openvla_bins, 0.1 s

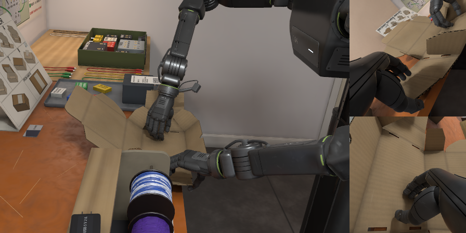R -32 50 1182, -1 82 57, -43 51 -75, 31, tips 13 18 105, 17 61 105, 4 61 105, -10 62 102, -23 63 92. L 15 150 934, -43 70 57, 73 64 -24, 47, tips 13 -7 104, 18 -67 105, 3 -68 105, -11 -68 102, -23 -70 92. Base. Camera 563, 9 -90 -42

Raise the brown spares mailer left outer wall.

128 128 128 128 128 128 125 128 128 128 128 128 128 128 128 128 128 128 128 128 128 128 127 117 129 127 131 129 102 128 128 128 128 128 128 128 128 128 128 128 128 128 128 128 128 128 128
